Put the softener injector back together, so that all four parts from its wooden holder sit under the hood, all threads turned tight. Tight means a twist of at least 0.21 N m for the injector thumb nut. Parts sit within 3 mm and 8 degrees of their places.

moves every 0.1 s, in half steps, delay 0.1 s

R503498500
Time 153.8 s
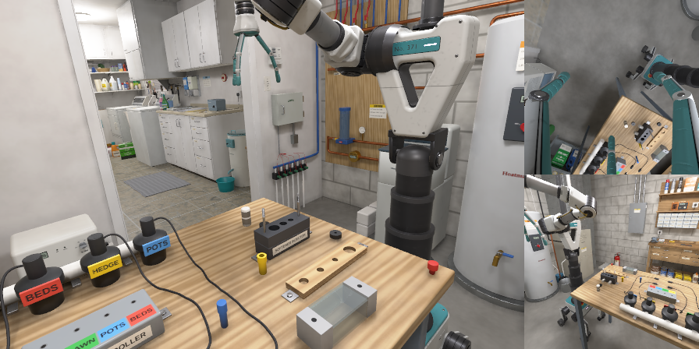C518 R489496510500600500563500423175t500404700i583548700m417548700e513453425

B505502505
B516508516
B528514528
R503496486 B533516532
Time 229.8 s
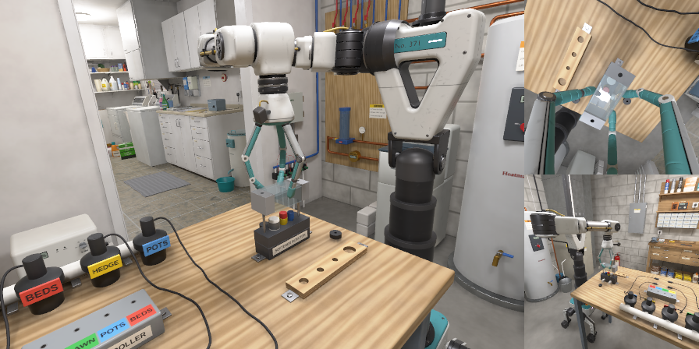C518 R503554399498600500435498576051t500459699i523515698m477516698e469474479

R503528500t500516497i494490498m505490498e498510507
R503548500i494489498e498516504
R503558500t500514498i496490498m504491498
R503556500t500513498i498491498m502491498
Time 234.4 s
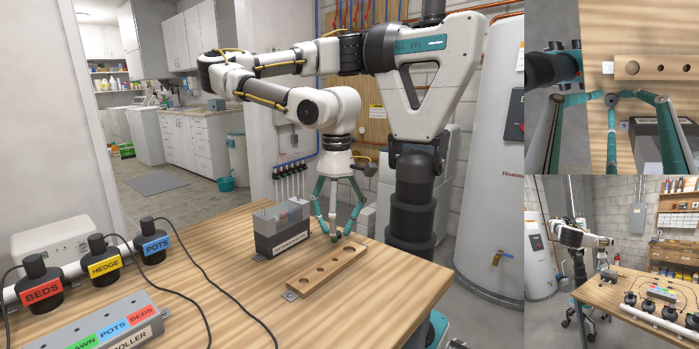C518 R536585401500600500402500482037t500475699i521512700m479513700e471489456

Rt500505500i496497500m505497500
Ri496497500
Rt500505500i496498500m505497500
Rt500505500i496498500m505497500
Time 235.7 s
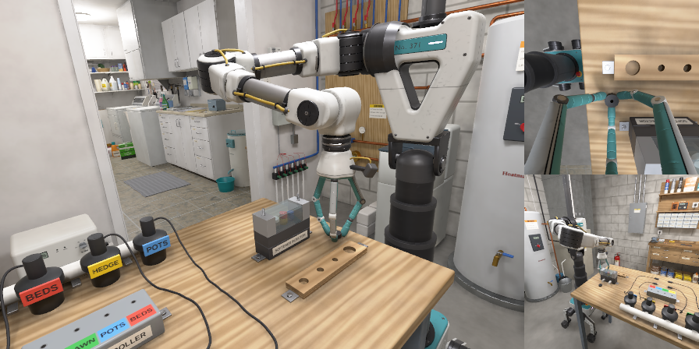C518 R536585401500600500402500482022t500482699i515509699m485509699e471489456

R496416501500492500500
R489392502501478502500
R479388503501446502500
R471396504501416502500e493436546
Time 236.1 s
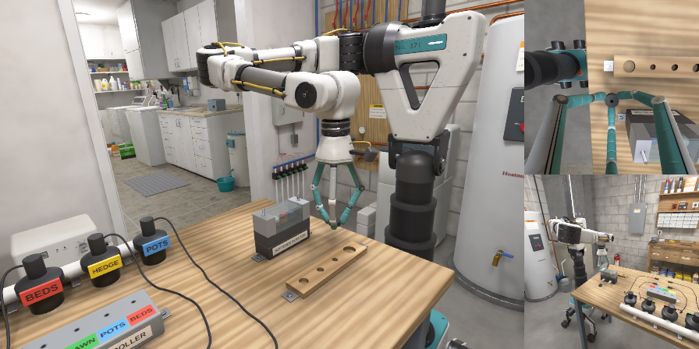C518 R536575401500600500402500478022t500482699i515509699m485509699e471483458

R466414506502392499500e494450553
R460426506502382499500e496460556
R454438506502378499500e496472559
R447448507501378502500
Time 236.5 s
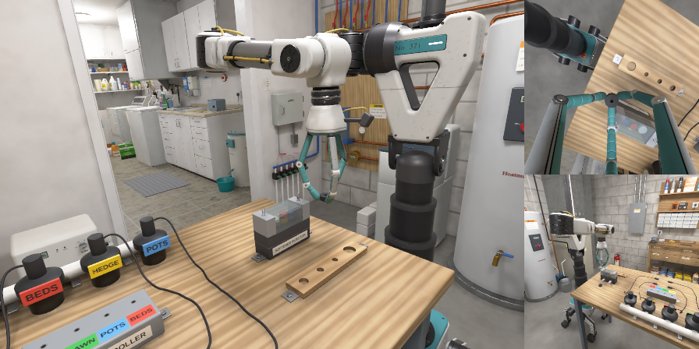C518 R529558402500600500431500428022t500482699i515509699m485509699e470473467

R437452510501382502500
R431456510500390500500
R439472509500418500500
R454492506500450500500
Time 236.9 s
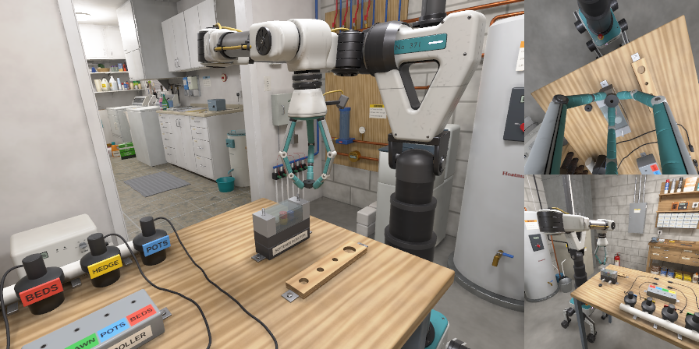C518 R520552403500600500481500402022t500482699i515509699m485509699e469472475

R474504504
hold
hold
hold
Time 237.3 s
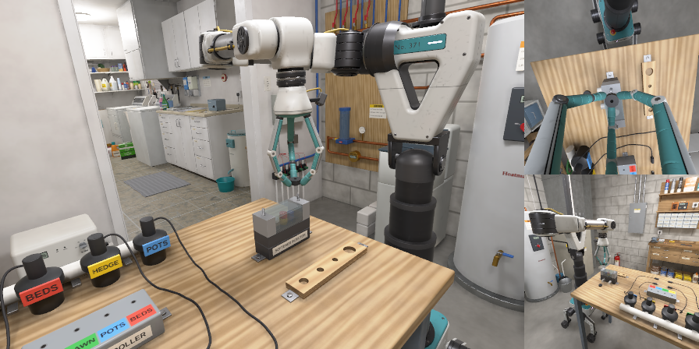C518 R514551404500600500503500400022t500482699i515509699m485509699e469473480

hold
R510514505
R516528510m510496497
R516534510
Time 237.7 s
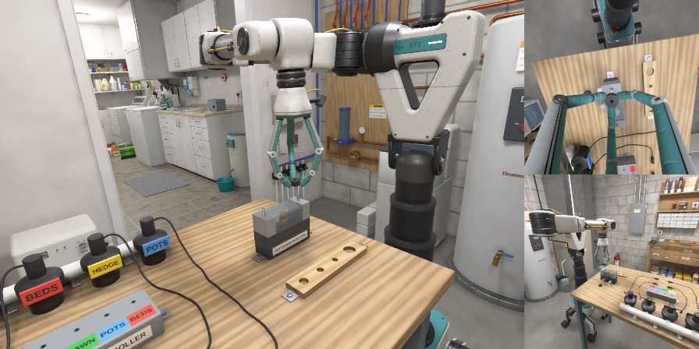C518 R514552405500600500503500400022t500482699i515509699m485509699e469473480

R512530505
R507524502
R506518500
R503512500e500500506
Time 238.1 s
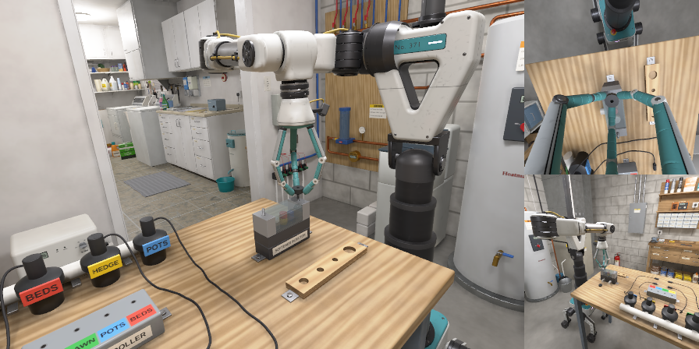C518 R516558406500600500503500400022t500482699i515509699m485509699e469476480

hold
hold
hold
hold
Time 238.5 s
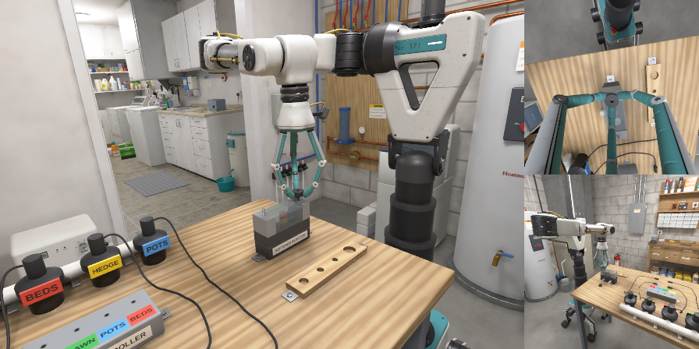C518 R516559406500600500503500400022t500482699i516509699m485509699e469475479

R503504500
R503510500500506500500
R503512500500542500500
R503506500500586500500
R504502499500622500500
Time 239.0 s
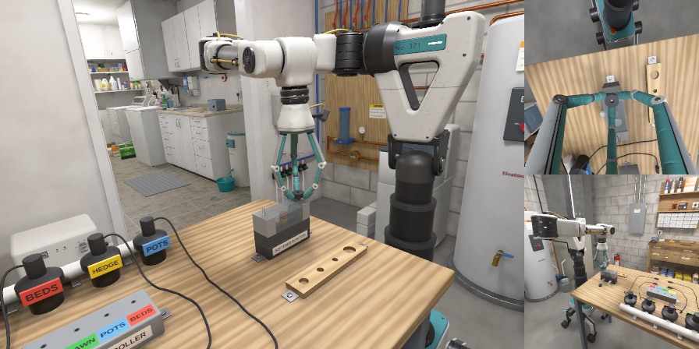C518 R516560406500600500492500400022t500482699i516508699m486509699e469476479

R504500499500638500500t500504499i492497498m507494497e501502504
R504500499500642500500t500503500i493498498m505495498
R504498499498644501500i492498498m506494498
R504500499498644501500i493499498m506495498e499500508
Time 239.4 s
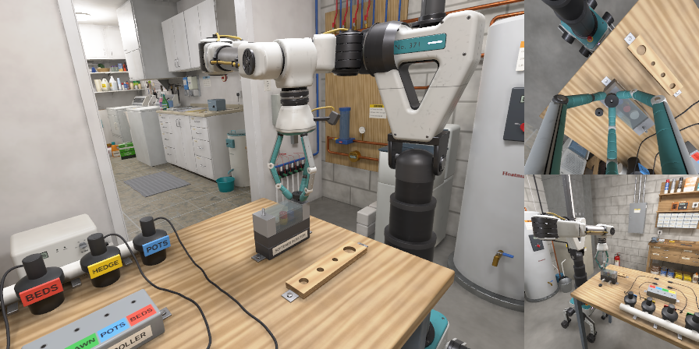C518 R516560406500600500427500431023t500481699i516508699m485509699e469476479

R504498499500644500500t500505499i492498498m507495497
R504498499500644500500m508494497
R504498499500644500500t500506498i491497497m509493496e500500506
R503498500500644500500t500504499i492498498m508494497
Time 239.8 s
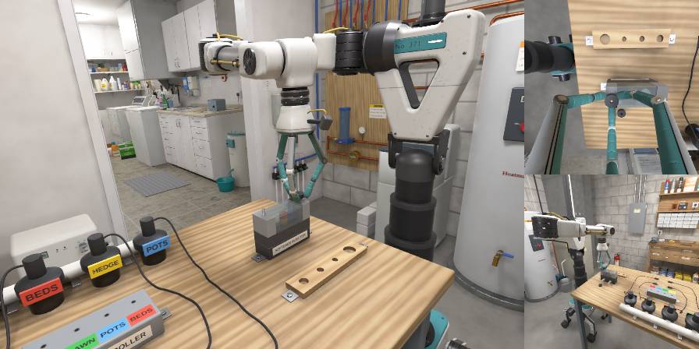C518 R516560405500600500400500494023t500482699i515508699m485509699e469476479

R503498500498644501500t500503499i493499498m506494498
R503498500500646500500e501498507
R503498500500646500500
R504498499500644500500
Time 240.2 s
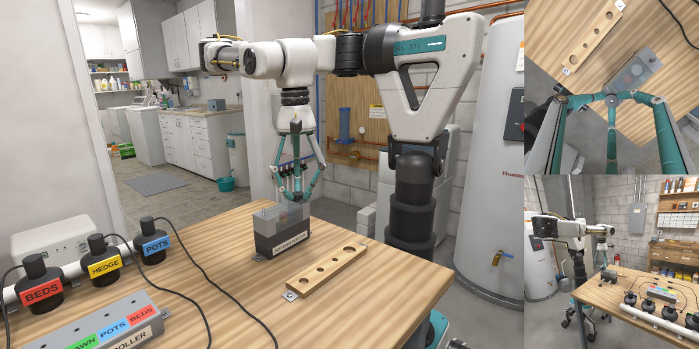C518 R516560405500600500425500566023t500481699i515508699m485509699e469476479

R503500500500644500500
R503498500498644501500e501502507
R503498500498644501500
R503498500500644500500
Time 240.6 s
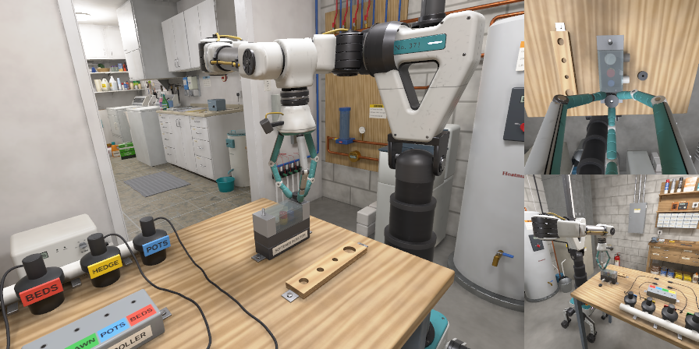C518 R516560405500600500495500600023t500481699i515509699m485509699e469477479

R502498499500644500500e501500504
R502498499500646500500
R502498499500646500500
R503498500500646500500e501502507
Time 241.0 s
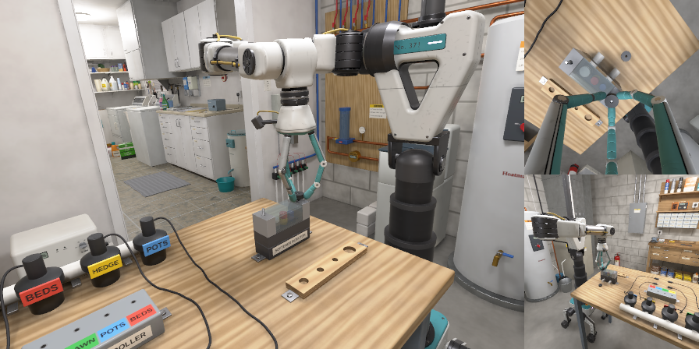C518 R516560405500600500575500567023t500482699i515509699m485509700e469476479

R503498500500644500500
R503498500500644500500
R503498500500644500500e501500507
R503498500500644500500
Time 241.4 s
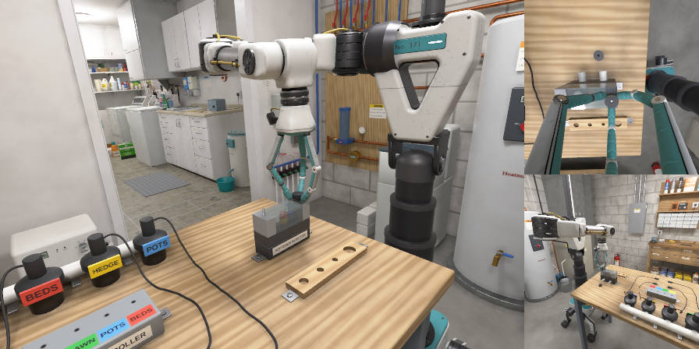C518 R516560406500600500600500494023t500481699i515509699m485509700e469477479

R503498500500638500500
R503498500500600500500
R503498500500558500500
hold
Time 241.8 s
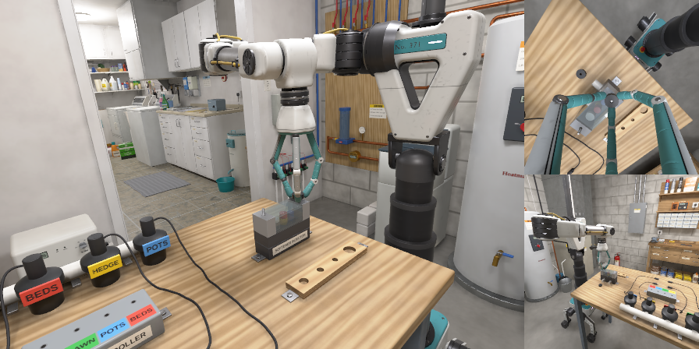C518 R516560406500600500573500432023t500482699i515509699m485509700e469477480

Ri494498499
hold
hold
R503500500501488502500t500502500i497499499m503497499
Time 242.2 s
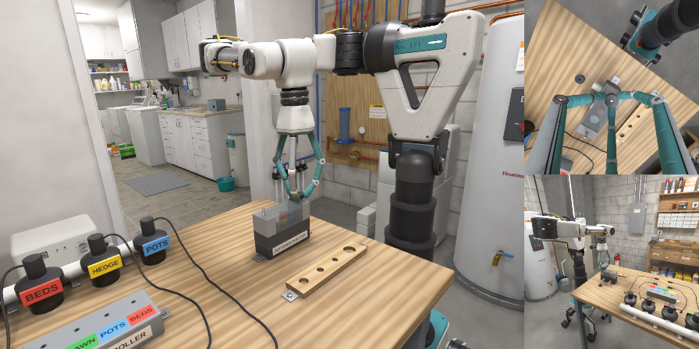C518 R516560406500600500569500428023t500481699i515509699m485509700e469477480

R501500502501472502500t500501500i500500499m500500501
R501500502501434502500t500499500i501501500m499500500e500494506
R500500500500400500500t500498500i502501500m499501500
R502498499500372500500t500497500m499501499
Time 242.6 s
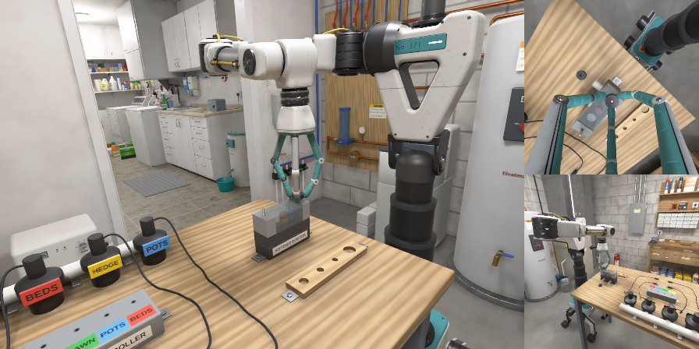C518 R515561406500600500587501450027t500480699i517510699m483509700e469476479

R504498499500360500500i502500500m499502500
R504498499500356500500e499500508
R504498499500354500500m498501500
R504498499500354500500t500499500i501501500
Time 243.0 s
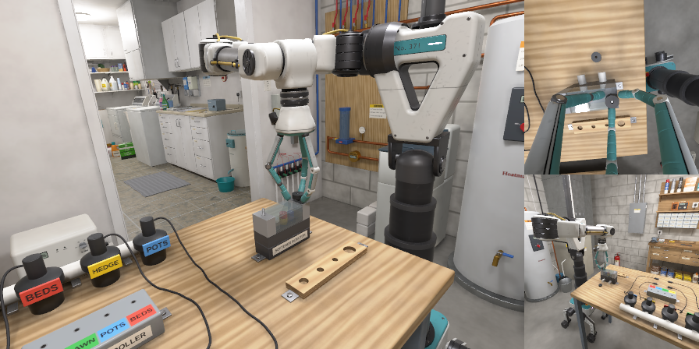C518 R515561406500600500599500515030t500478699i519510699m482511700e469477479

R504498499500354500500e501500504
R504498499500354500500
R503498497500354500500
R504498499500354500500e501500504
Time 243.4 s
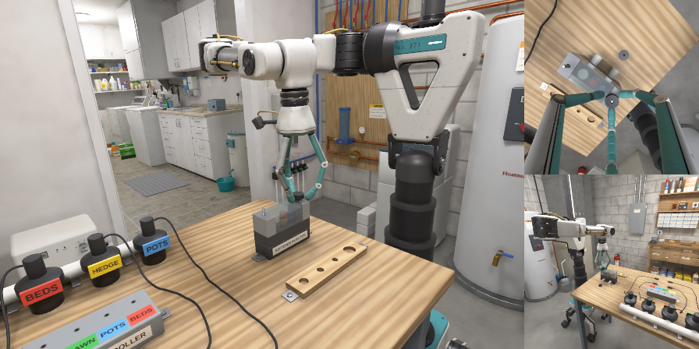C518 R516561405500600500550500587032t500477699i520511699m480511700e469477479

R503498500500354500500
R503498500500354500500
R504498502500354500500
R506498500500352500500e500496506
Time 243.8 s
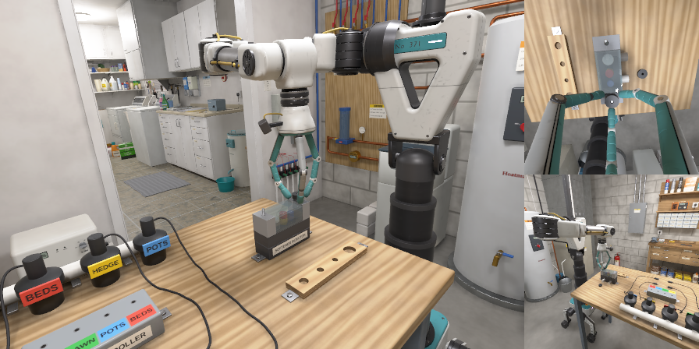C518 R516561405500600500472500596032t500477699i520511699m480511700e469477479

R506498500500352500500
R506498500500354500500
R504498502500354500500
R501498502500354500500e499498511
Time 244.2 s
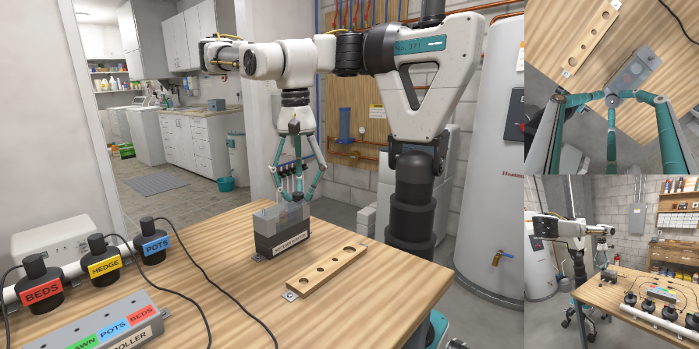C518 R516561405500600500416500555032t500477699i520511699m480511700e469476479

R501498502500354500500
R503498500500354500500
R503498500500354500500
R503498500500354500500e501502507
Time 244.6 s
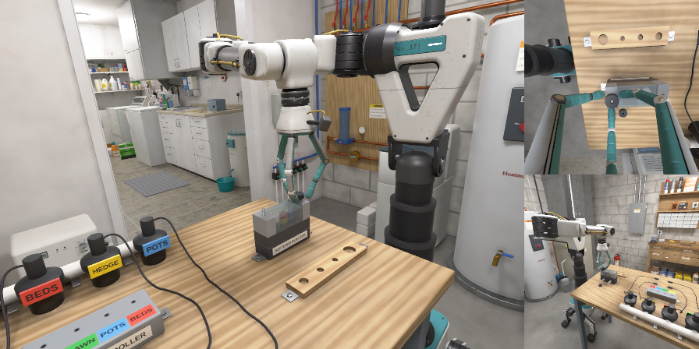C518 R516561406500600500405500468032t500477699i520511699m480511700e469477479

R501498502500354500500
R503498500500354500500
R503498500500354500500e501500507
R503498500501354502500
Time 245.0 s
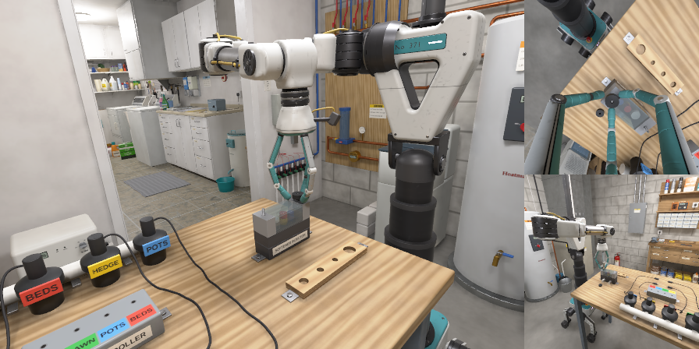C518 R516561406500600500448500415032t500477699i520511699m480511700e469477479

R502496499501362502500t500503500i498499500m503498500
R503498500501400502500t500504499i495497498m506497498
R503498500500452500500t500518494i478487491m523487491
R503498500500524500500t500502500i498499500m502499500e499496508
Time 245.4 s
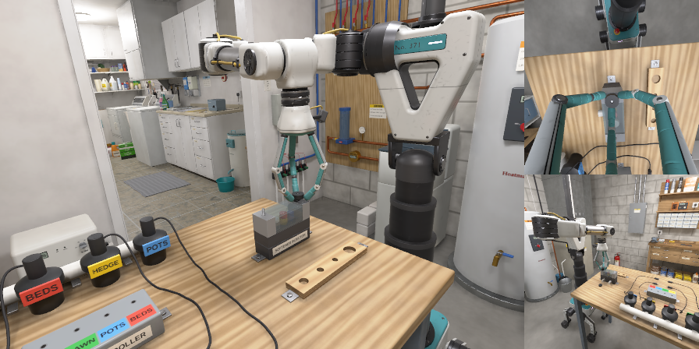C518 R516561406500600500514500401025t500481699i516509698m484509699e469477479

R503498500500584500500t500510498i486492496m515492495
R506496500500624500500t500520493i473485489m527485488
R506498500500642500500t500525490i467482484m532481484
R504498499498648501500t500520492i471485487m528484487e499500508
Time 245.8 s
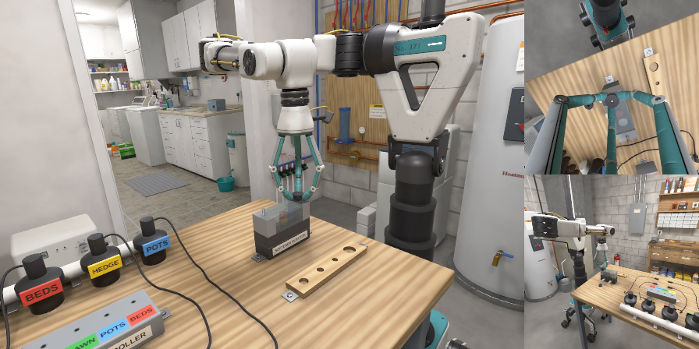C518 R516561406500600501463500407020t500485698i515509698m486508698e469476479

R504498499498650501500t500518493i474485488m527486488
R504498499498650501500t500517494i475486489m525487489
R503498497500650500500t500517494e500498506
R503498497500650500500t500516494
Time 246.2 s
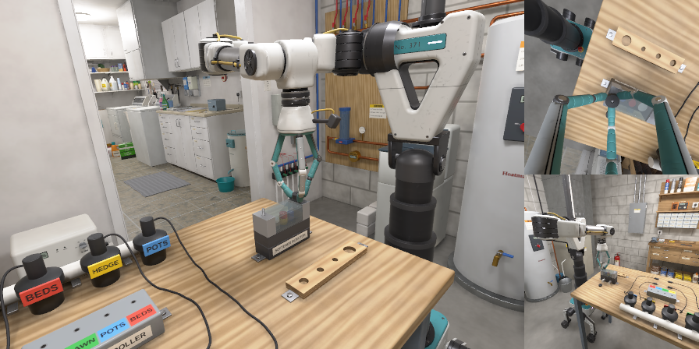C518 R516561406500600500407500463020t500484698i516509698m486508698e469476479

R503496497500650500500i475487490m524487490
R503496497498650501500m524488490
R503496497498648501500i474486489m525487489
R502498499498648501500e501498507
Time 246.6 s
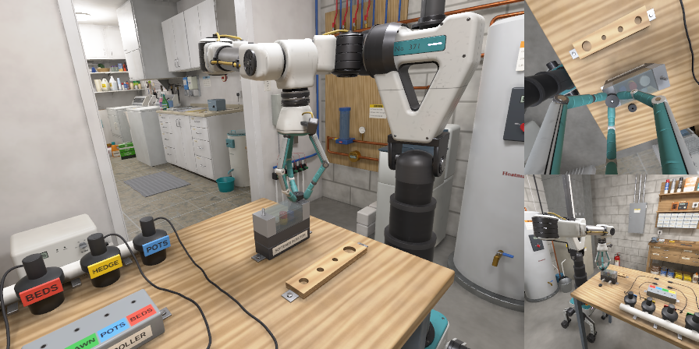C518 R516561406500600500406500534020t500484698i515509698m486508698e469476479

R500498497500648500500
R500496497500650500500
R502496499500650500500
R500496500498650501500t500517494i473486488m527487489e501502510
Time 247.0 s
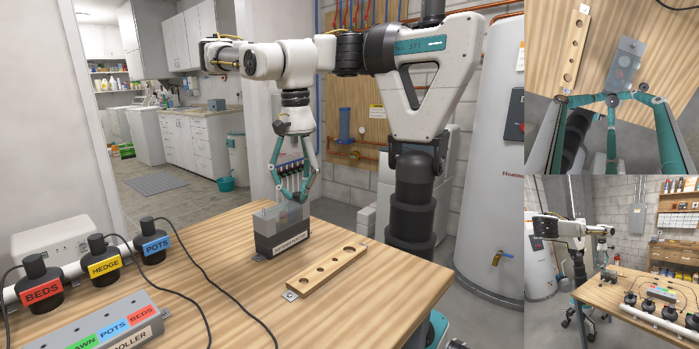C518 R516561405500600500460500592020t500484698i515509698m485508698e469476479

R500496500498650501500
R500496500498650501500e501498510
R500498500500650500500
R500496500500650500500
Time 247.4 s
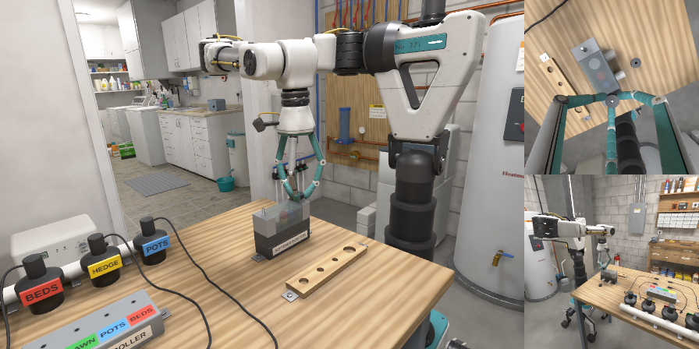C518 R516561405500600500549500587020t500484698i515509698m486508699e469477479

R501496502500648500500i474486489m526488489e501498507
R501496502500648500500
R503496503498648501500
R503496503500650500500e501496507
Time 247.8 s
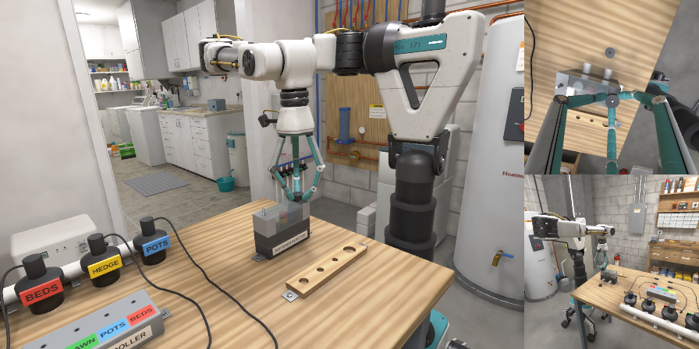C518 R515561405500600500594500534020t500484698i515509698m486508699e469477479

R503496503500650500500
R503496503500650500500
R504496502500642500500
R504496502500604500500t500516495i473487488
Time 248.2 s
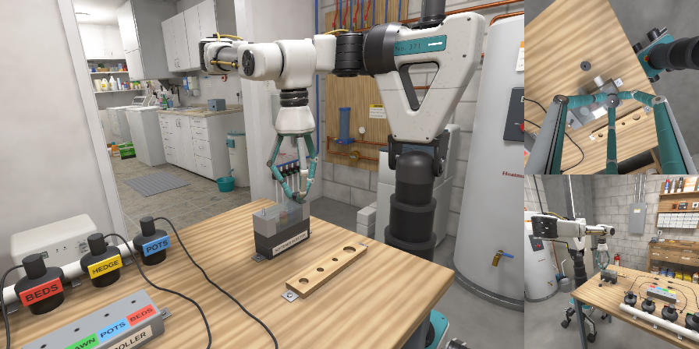C518 R515561405500600500584500446020t500484698i515509698m486508699e469477480

R504496502500560500500
hold
Rt500515495i474488489m525488489
hold
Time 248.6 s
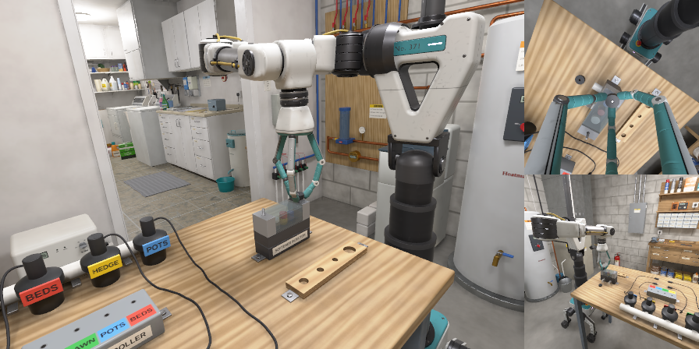C518 R515561406500600500567500426020t500484698i515509698m486508699e469477480

hold
R506496500501488502500t500507498i487494496m513494496
R506496500501472502500t500500501i500499500m501500500
R504496499501434502500t500499500i501500500m499501500e500498503
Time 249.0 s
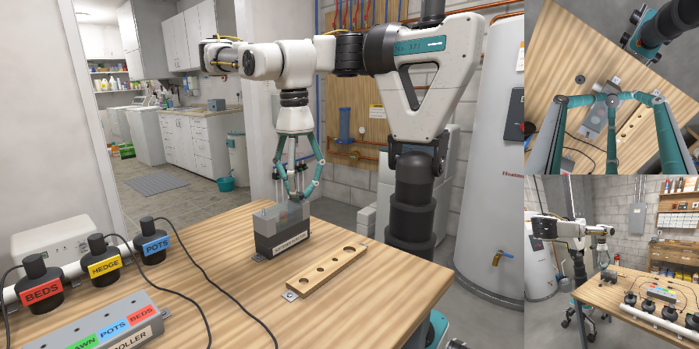C518 R515561406500600500571500430022t500483698i515510699m484508699e469477479

R503496500500398500500t500499500i502500500
R503498500500370500500t500499499i502501499m500502499
R503498500500358500500i501500500e501498507
R502498499500354500500t500499500
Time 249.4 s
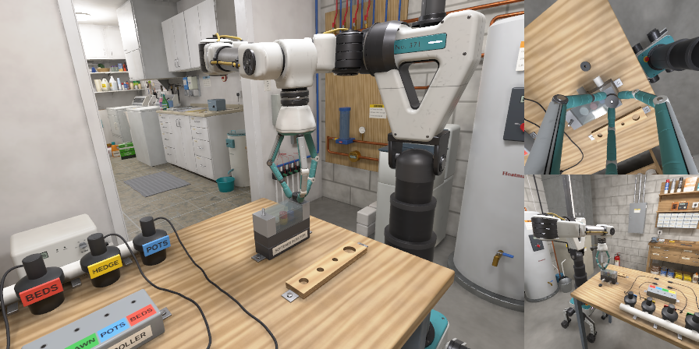C518 R516561406500600500596500473026t500482698i517511698m483510699e469477479

R503498497500354500500
R504498499500354500500e501500507
R504498499501354502500m501500500
R504498499501352502500t500499500m499500500
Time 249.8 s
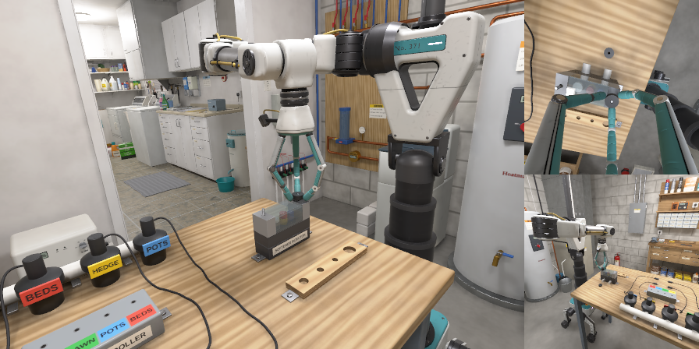C518 R515561406500600500586500551027t500481698i518511699m483511698e469477479

R504498499501352502500t500498500i501500500
R504498499500352500500e499498508
R503498500500354500500t500499501m499501501
R503498500500354500500t500499501m499501501
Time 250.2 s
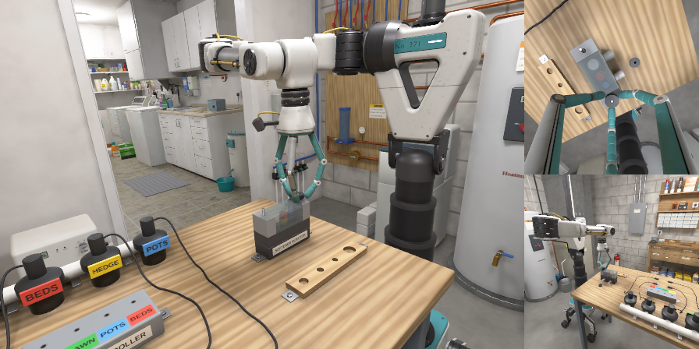C518 R516561405500600500522500597029t500479698i519511699m482511698e469477479

R504496499500354500500t500499501i501501501m499501501
R504498499500354500500t500499500e501502507
R506498500500352500500t500499500
R504498502500352500500
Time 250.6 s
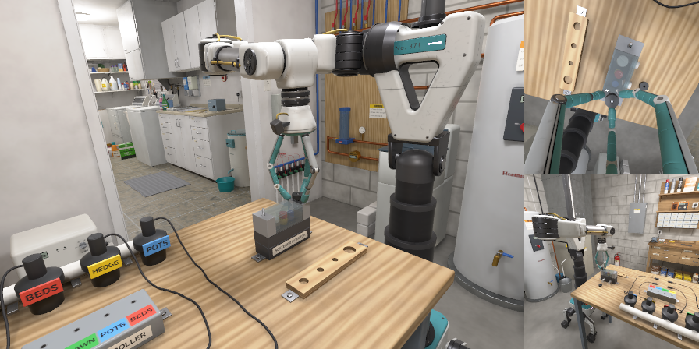C518 R516561405500600500446500584032t500478699i520512700m481512700e469477479

R504498502500352500500
R501498502501354502500e499500508
R503498500501354502500
R503498500501354502500
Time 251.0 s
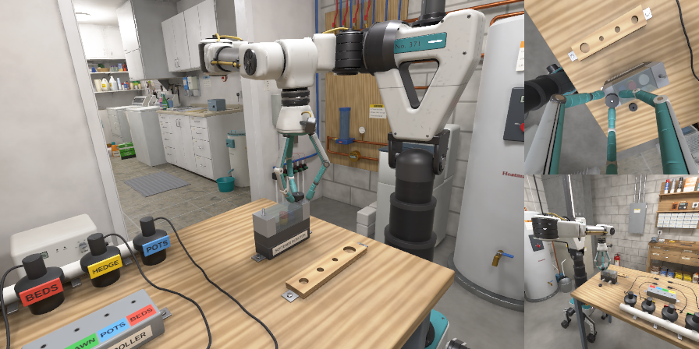C518 R516561406500600500400500509033t500477699i520512700m481512700e469477479

R503498500500352500500e501500510
R501498502502352499500
R501498502502352499500
R503498500500354500500e501496507
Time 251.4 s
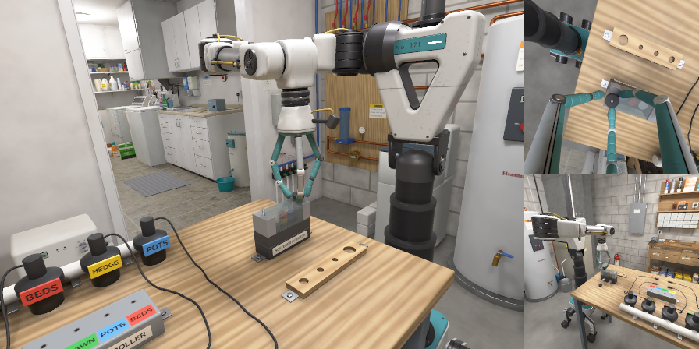C518 R516561406500600500419500442033t500477699i520512700m481512700e469477479

R503498500500354500500
R503498500500354500500
R501498502501360502500t500502500i497498500m502498500
R503498500501400502500t500505500i496497500m504497500
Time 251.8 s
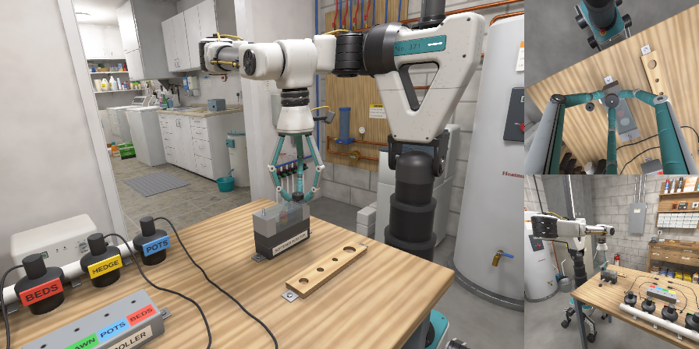C518 R516561406500600500495500400032t500478699i519511700m481511700e469476480

R503498500500452500500
R504498499500526500500t500509498i488493496m512493496e499498508
R503498500500584500500t500517493i476486489m524487489
R506498500500624500500t500500501i499499500m502500500
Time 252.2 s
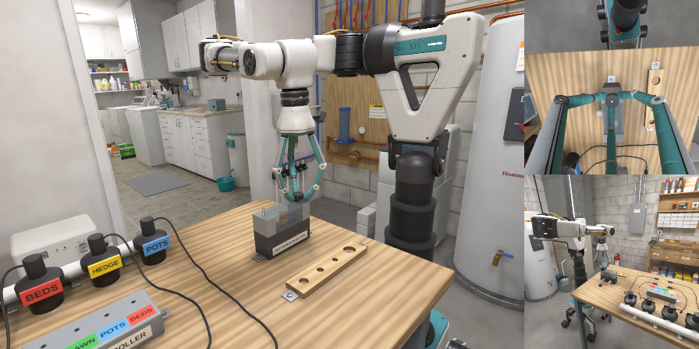C518 R516561406500600500508500400022t500483699i516509700m484509699e469477480

R506496500500642500500t500498501e501500504
R506496500500648500500t500501500i495498499m504498499
R504498499498650501500t500508497i488495496m510493496
R504498499498650501500m510492496
